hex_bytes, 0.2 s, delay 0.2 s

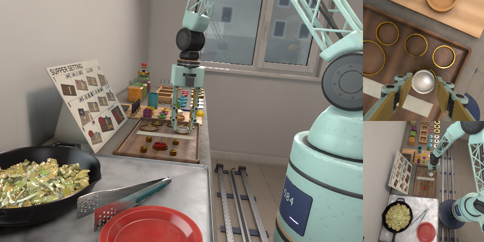R 36 341 1112, 0 100 -1, 98 0 18, 53. Base. Camera 385, 2 28 96, 100 -9 0

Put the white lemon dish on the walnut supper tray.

8027FE8047FD7F88009D8800800800
